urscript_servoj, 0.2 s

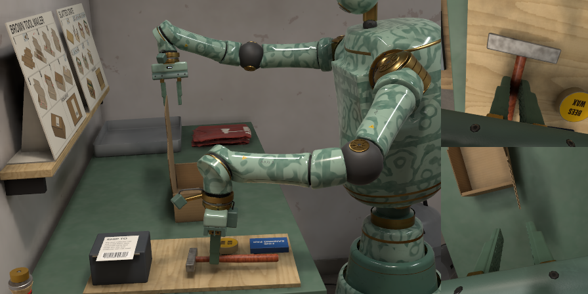R joints 94 26 -57 50 130 -137 -16, 630 -251 262, -2 21 -98, 100 1 -2, 34. L joints 58 53 -52 81 97 -102 44, 541 405 44, 9 -1 -100, -12 -99 0, 14. Torso joints 305. Base. Camera 570 1603 641, -4 -96 -28, -100 6 -5
servoj([1.6346, 0.4533, -0.9868, 0.8788, 2.2609, -2.3925, -0.2772]) # right
rq_move(177) # right
servoj([1.0126, 0.9312, -0.9106, 1.4134, 1.6947, -1.7754, 0.7752]) # left
rq_move(224) # left
set_torso([0.305])
set_base([0.000, 0.000, 0.0000])

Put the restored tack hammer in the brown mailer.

servoj([1.6338, 0.4535, -0.9863, 0.8785, 2.2600, -2.3919, -0.2784]) # right
servoj([1.0894, 0.9464, -0.9236, 1.5056, 1.7979, -1.9015, 0.8368]) # left
rq_move(255) # left
set_base([0.000, 0.000, -0.0001])
